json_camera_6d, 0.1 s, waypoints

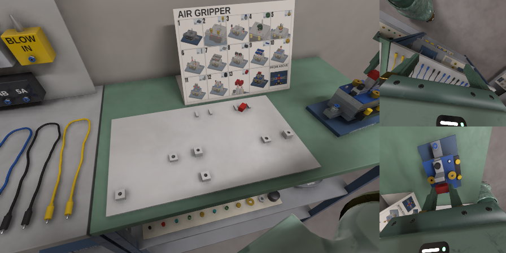R 515 -147 515, -2 65 76, 33 72 -61, 28. L -447 215 69, 0 66 75, -88 36 -32, 110. Base. Head -29 49. Camera 1317, 0 -66 -75
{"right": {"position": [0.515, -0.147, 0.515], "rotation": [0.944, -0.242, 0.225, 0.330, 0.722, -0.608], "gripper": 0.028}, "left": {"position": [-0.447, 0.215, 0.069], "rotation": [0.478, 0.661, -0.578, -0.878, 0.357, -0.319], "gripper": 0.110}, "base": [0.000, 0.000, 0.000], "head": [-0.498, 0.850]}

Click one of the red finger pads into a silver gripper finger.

{"right": {"position": [0.514, -0.140, 0.522], "rotation": [0.944, -0.243, 0.224, 0.331, 0.719, -0.611], "gripper": 0.000}, "left": {"position": [-0.448, 0.216, 0.070], "rotation": [0.478, 0.661, -0.578, -0.878, 0.357, -0.319], "gripper": 0.110}, "base": [0.000, 0.000, 0.001], "head": [-0.495, 0.850]}
